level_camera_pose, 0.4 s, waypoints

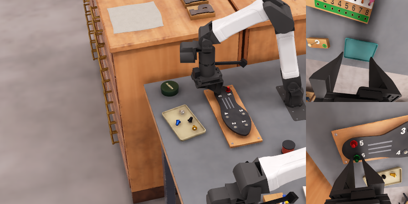R 169 1216 1451, 1 100 0, 24 0 -97, 25. L 207 1160 780, -1 100 4, 20 4 -98, 75. Camera 2048, -4 66 75, 100 6 0
R542804613501600500524500403025 L552790445499600504520504402075

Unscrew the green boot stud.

R542805613501600500442501419025
